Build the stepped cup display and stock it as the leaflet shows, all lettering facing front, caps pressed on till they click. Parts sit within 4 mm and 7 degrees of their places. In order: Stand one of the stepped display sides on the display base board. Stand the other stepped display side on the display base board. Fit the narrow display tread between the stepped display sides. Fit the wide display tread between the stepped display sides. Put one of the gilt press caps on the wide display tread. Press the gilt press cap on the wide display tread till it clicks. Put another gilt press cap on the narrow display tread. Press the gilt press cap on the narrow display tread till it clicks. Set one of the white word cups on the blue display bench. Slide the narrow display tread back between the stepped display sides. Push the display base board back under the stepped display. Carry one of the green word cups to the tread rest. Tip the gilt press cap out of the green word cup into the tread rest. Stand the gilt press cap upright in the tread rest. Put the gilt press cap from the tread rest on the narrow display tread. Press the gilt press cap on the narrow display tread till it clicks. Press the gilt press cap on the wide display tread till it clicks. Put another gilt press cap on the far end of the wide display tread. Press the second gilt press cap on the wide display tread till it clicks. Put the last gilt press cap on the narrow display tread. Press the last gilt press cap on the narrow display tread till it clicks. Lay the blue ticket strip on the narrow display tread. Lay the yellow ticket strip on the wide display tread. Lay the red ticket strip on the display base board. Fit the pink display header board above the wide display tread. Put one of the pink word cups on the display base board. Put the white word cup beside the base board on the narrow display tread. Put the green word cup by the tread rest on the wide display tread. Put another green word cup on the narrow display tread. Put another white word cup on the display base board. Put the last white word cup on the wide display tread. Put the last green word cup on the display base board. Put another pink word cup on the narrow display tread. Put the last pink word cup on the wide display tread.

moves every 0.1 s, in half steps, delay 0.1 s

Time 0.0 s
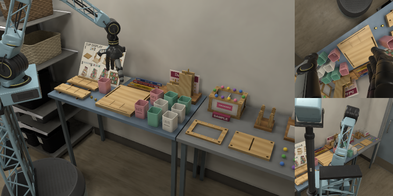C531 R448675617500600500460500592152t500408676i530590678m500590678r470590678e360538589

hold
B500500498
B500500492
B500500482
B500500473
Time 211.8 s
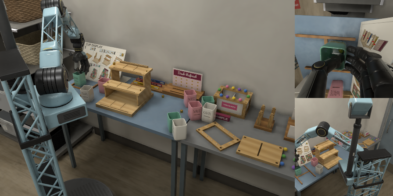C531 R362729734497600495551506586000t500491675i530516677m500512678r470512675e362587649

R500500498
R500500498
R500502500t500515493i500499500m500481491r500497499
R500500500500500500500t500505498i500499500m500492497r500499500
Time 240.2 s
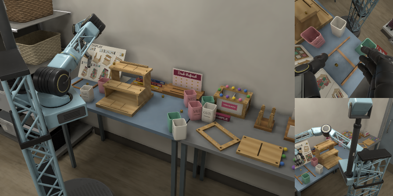C531 R368706716506582443403491476096t500439676i530559678m500559678r470558678e414616658

R512522511506462503500
R509522509505462503500
R507522507505462503500
R505526507505462503500
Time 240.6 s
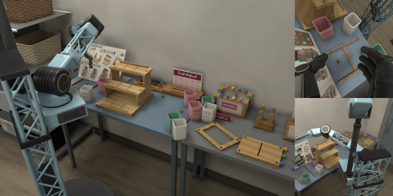C531 R371711719520584450414490449096t500439676i530559678m500559678r470558678e412618659

R507526505505462505500
R505526503505462505500
R502524500505462505500
R502524500503466506500e512502496
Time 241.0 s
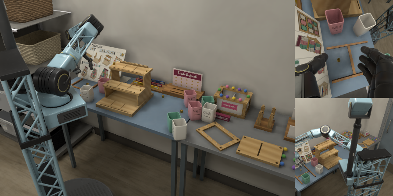C531 R373717721530586459432489427096t500439676i530559678m500559678r470558678e412617659

R502518500503474504500e510504499
R502512500502482502500
R498506498
hold
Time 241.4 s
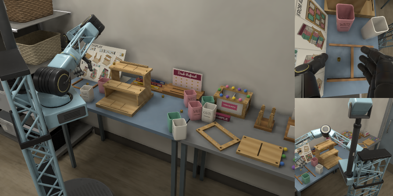C531 R373721721535588467448488415096t500439676i530559678m500559678r470558678e413617658

R500500500500500500500
hold
hold
Rt500495502i500510500m500505501r500509501
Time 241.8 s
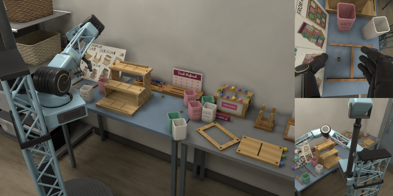C531 R373721721535588467449488415096t500439676i530559678m500559678r470558678e413617658

Rt500487503i500527498m500515502r500529498
Rt500478502i500553487m500522501r500544493
Rt500475499i500549484m500523499r500552481
Rt500483499m500518498r500534485
